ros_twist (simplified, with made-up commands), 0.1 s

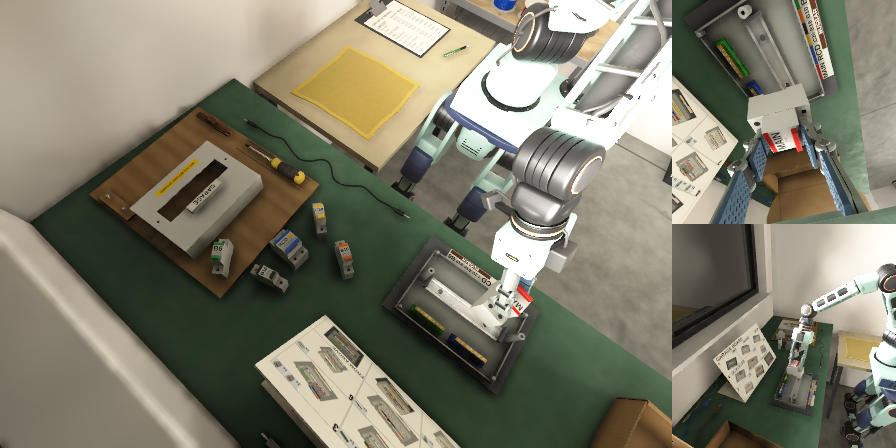R 520 231 214, 9 41 -91, -98 19 -1, 43. Base. Camera 830 46 755, -36 -23 -91, -63 77 6

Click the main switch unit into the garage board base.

twist: {linear: {x: -0.019, y: 0.082, z: -0.120}, angular: {x: 0.22, y: 0.00, z: 0.53}}
gripper: {position: 0.034}
cmd_vel: {linear: {x: 0.000, y: 0.000}, angular: {z: 0.00}}
